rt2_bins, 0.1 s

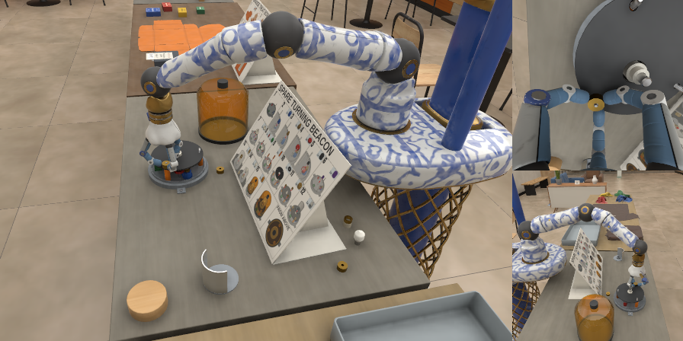R 655 -66 63, 0 1 -100, -98 21 1, 23, tips 0 -22 132, 15 9 133, -16 11 133. Base. Camera 635 848 722, -20 -77 -60, -97 23 4

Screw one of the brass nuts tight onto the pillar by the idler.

0 128 128 128 128 127 166 192 128 128 128 129 129 128 127 128 128 128 128 128
